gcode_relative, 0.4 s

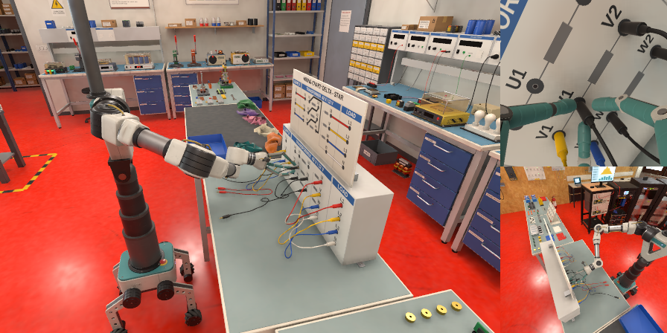R 774 -194 970, 94 -6 -33, -33 1 -94, 22, tips 0 -16 200, 15 9 200, -15 10 200. Base. Camera 258 -1279 1619, 24 85 -48, 96 -28 -1

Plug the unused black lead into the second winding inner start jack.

G91 G1 X-13.2 Y2.3 Z-3.0 A-0.4 B-10.3 C0.0 S20.0
M100 (middle) 1.1 -0.9 -0.1
